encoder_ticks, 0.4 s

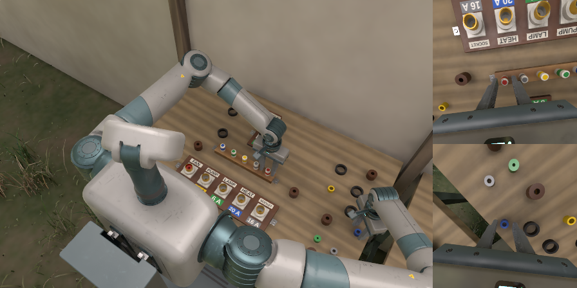R joints 74 69 -101 104 77 -66 86, 510 -466 31, 0 0 -100, 74 67 0, 43. L joints 91 2 -120 91 91 -60 89, 540 -69 56, -1 0 -100, 0 100 0, 39. Torso joints 823. Base. Camera -150 -356 1292, 45 35 -82, 56 -83 -4
2891,2834,900,3230,2927,1292,3024,43,3088,2072,687,3089,3086,1364,3058,39,823,0,0,2048

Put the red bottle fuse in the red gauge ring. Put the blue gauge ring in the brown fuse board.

2884,2831,898,3226,2923,1300,3025,43,3083,2069,681,3084,3082,1370,3057,39,822,0,0,2048
